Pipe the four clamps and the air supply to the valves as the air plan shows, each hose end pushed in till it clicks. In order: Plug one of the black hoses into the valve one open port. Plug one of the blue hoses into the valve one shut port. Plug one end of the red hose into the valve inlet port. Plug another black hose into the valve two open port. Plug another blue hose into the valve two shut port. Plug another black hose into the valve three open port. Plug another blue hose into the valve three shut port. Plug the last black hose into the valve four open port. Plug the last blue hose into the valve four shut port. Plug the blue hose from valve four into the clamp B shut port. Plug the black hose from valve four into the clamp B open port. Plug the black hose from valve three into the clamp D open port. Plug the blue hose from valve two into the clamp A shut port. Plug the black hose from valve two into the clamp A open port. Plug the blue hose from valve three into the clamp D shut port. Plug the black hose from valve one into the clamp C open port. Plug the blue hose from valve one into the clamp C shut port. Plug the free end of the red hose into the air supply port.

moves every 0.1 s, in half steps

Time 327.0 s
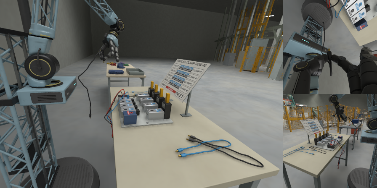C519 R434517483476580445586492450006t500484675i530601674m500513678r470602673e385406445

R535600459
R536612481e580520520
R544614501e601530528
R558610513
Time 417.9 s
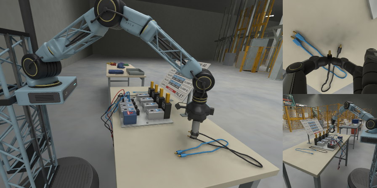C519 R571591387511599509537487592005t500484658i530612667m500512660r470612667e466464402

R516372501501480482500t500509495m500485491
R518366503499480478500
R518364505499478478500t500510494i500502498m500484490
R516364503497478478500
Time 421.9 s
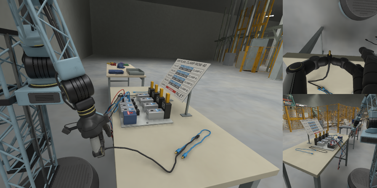C519 R461602357524597506475500597004t500484658i530595676m500512660r470595676e401429366

R451544487e489526457
R463540492e500526464
R474534496e504522470
R482528495e507520478
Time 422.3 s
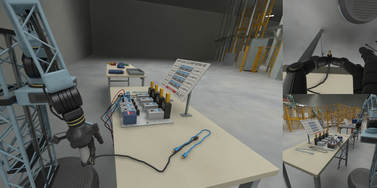C519 R453611355524597506475500597004t500484658i530595676m500512660r470595676e399434357

R488522497e505516484
R494514498e503512490
R496508498e504506496
Re502502500
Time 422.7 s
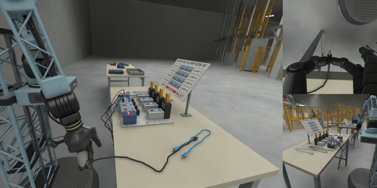C519 R451614354524597506475500597004t500484658i530595676m500512660r470595676e400437354

hold
hold
hold
Rt500511494i500501499m500471480r500501499
Rt500498509i500509495m500492504r500509496
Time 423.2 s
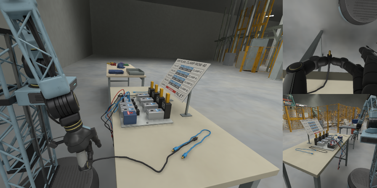C519 R451614354523597506475500597004t500484658i530595676m500512661r470595676e400437355

Rt500467523i500517491m500531522r500517491
Rt500433518i500524485m500562521r500521487
Rt500431507i500517489m500565511r500517488
Rt500457497i500513490m500545497r500514489
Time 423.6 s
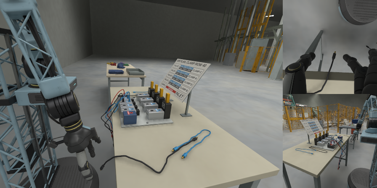C519 R451614354523597506475500597111t500429682i530618663m500563684r470616664e400437355

Rt500482496m500527494
Rt500493498
Rt500495499
Rt500495498
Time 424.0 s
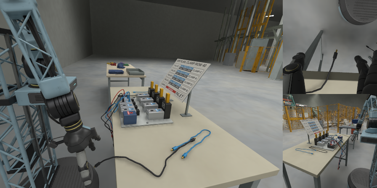C519 R451614354523597506475500597152t500410677i530624658m500589679r470624657e400437355

hold
Rt500499499
hold
hold
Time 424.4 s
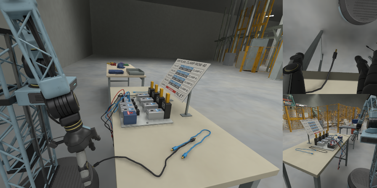C519 R451614354523597506475500597152t500408676i530624657m500590679r470624657e400437355

hold
hold
hold
hold
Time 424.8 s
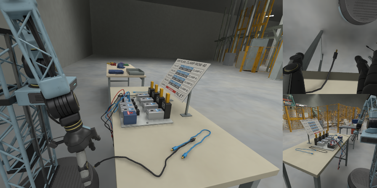C519 R451614354523597506475500597152t500408676i530624657m500590679r470624657e400437355

hold
hold
hold
hold
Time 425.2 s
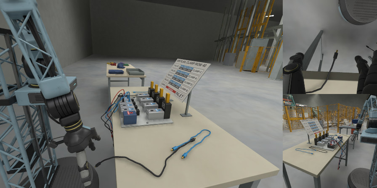C519 R451614354523597506475500597152t500408676i530624657m500590679r470624657e400437355

hold
hold
hold
hold
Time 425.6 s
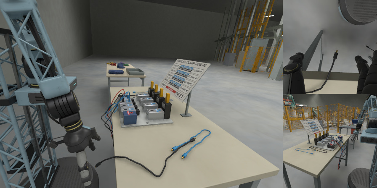C519 R451614354523597506475500597152t500408676i530624657m500590679r470624657e400437355

hold
hold
R502500502500500504500t500502500m500499500
R504502502503498508500t500505500m500496499
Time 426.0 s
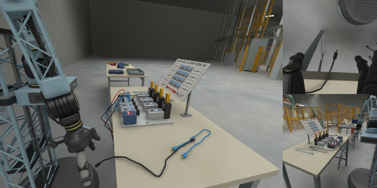C519 R451614355523597506475500597152t500408676i530624657m500590679r470624657e401437355

R506504502507496510500t500508500m500492500
R504504502511496509500t500510500m500491500e520506503
R504506502511496511500t500510500m500490500e520510499
R506506504513496513500t500509499m500490499
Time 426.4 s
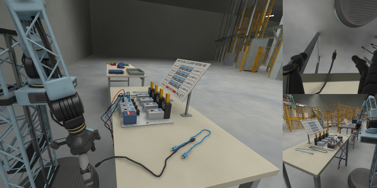C519 R452615355517598512473493596139t500418676i530624657m500580679r470624657e406438357

R508506501513496513500t500507499m500490499e520516493
R506506502513496513500t500506500m500490500e515518487
R504506502513496515500t500506500m500490500e513522483
R506508504513496515500t500507500m500489500
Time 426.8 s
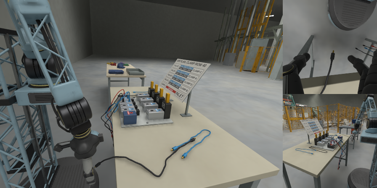C519 R453617356505597523472479594115t500427676i530624657m500565678r470624657e409442354

R508506501511496515500t500508500m500489500
R508506503511496515500t500508500m500489500
R506508504511496515500t500509500m500489500
R506508502513494515500t500509500m500489500
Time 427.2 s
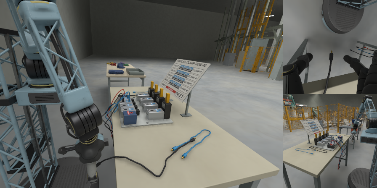C519 R454618357493595531472468591092t500436676i530624657m500552678r470624657e415447353

R506508504513494517500t500509500m500489500
R508506503511496517500t500509500m500488500
R508508503509496517500t500509500m500488500
R506506502507494516500t500509500m500488500
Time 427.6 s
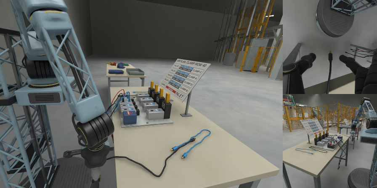C519 R456620357480590539473457586068t500446676i530624657m500538678r470624657e422454351

R504506504503494514500t500510500m500488500
R506504504501496512500t500511500m500489500
R504504504t500511500m500495500
R504504502498498502500t500512500m500497500
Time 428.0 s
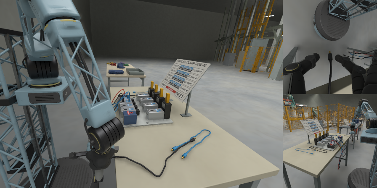C519 R456621358472587540474453585044t500458676i530624657m500525678r470624657e428457352

R502502502t500512500
R504502504t500512500
R504502504t500504499m500494499
R504502502t500512496i500497503m500479492r500495504
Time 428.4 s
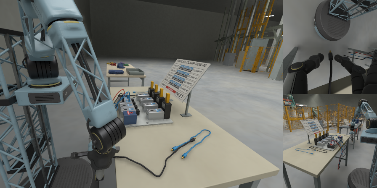C519 R457621358471588539474454585030t500470676i530624657m500523678r470624657e429458353

R504502504t500503500i500500499m500501500r500501500
Rt500504499i500499500m500499499r500501500
R502502502t500500502i500502498m500511504r500503498
Rt500500501
